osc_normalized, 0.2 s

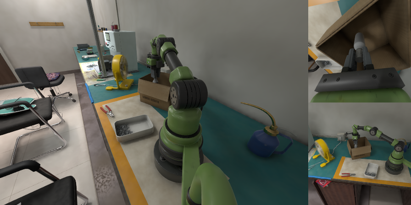R 178 -411 174, 0 0 -100, -68 -74 0, 19. Camera 21 293 428, 19 -82 -53, -97 -23 0

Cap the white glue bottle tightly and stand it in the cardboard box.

[-0.001, -0.002, -0.145, 0.000, 0.000, 0.000, 0.98]
